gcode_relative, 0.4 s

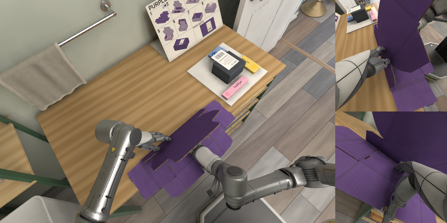R 476 -9 781, 24 0 -97, 97 0 24, 104, tips 6 -34 118, 25 133 120, 6 137 119, -11 136 115. L 592 150 873, -32 30 -90, -7 94 34, 49, tips 28 -97 109, 31 -158 98, 5 -166 110, -19 -156 105. Base. Camera 365 144 1627, 40 -21 -89, -62 -78 -9

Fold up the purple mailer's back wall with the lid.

T1 G91 G1 X0.0 Y-0.8 Z0.0
T1 M100 (thumb) 0.0 1.2 1.0
T1 M100 (index) 0.0 0.9 0.0
T1 M100 (middle) 0.1 -1.4 -0.3
T2 G91 G1 X-23.2 Y-30.4 Z8.3 A17.4 B4.6 C6.7 S38.8
T2 M100 (thumb) 0.1 -0.5 -1.5
T2 M100 (index) -1.1 1.8 3.6
